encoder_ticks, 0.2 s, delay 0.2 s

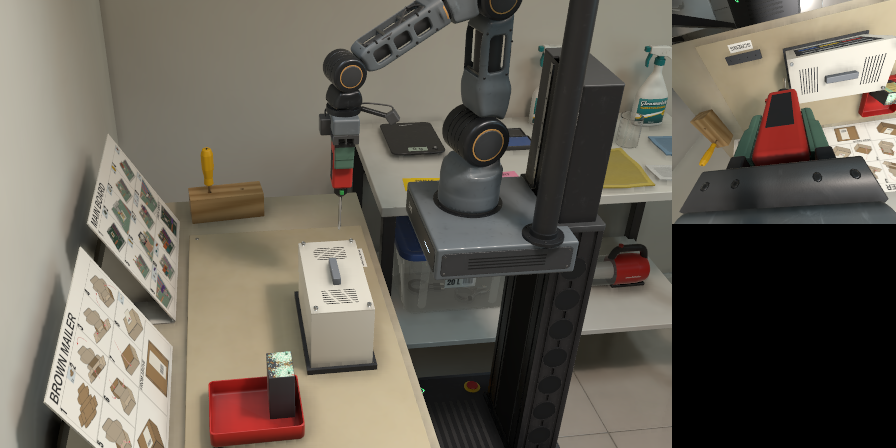R joints -14 -7 125 0 61 13, 366 75 1155, 1 1 -100, 0 100 1, 42. Torso joints 592. Base. Camera 595 1575 1920, -12 -84 -52, -99 13 2
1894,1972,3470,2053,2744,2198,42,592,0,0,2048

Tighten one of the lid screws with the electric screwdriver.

1831,1944,3513,2054,2730,2260,32,592,0,0,2048
